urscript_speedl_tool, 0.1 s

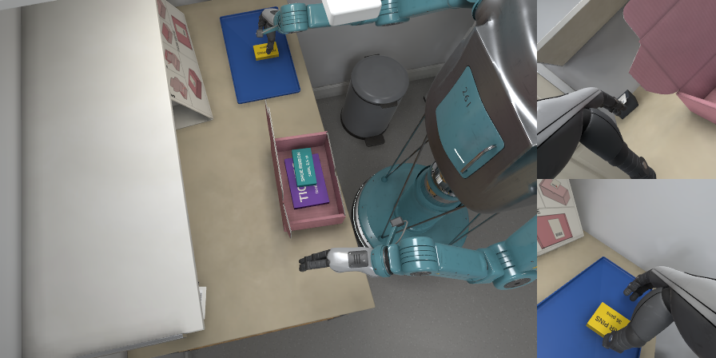R -33 1063 864, -21 98 -5, -22 0 98, 71, tips 15 4 124, 21 90 125, 4 90 125. L 113 992 161, -34 94 -1, 94 34 3, 96, tips 15 12 123, 21 -106 124, 4 -106 125. Base. Camera 1135, -2 94 35, 100 2 0

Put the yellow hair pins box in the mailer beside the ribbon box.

speedl(in_tool([-0.027, -0.002, 0.188, -0.05, 0.08, 0.10]), a=5) # right
rq_move(65) # right
set_thumb([0.000, 0.000, 0.000]) # right
set_index([0.000, 0.000, 0.000]) # right
set_middle([0.000, 0.000, 0.000]) # right
speedl(in_tool([0.000, 0.000, 0.000, 0.00, 0.00, 0.00]), a=5) # left
rq_move(1) # left
set_thumb([0.000, 0.000, 0.000]) # left
set_index([0.000, 0.000, 0.000]) # left
set_middle([0.000, 0.000, 0.000]) # left
set_base([0.000, 0.000, 0.00])
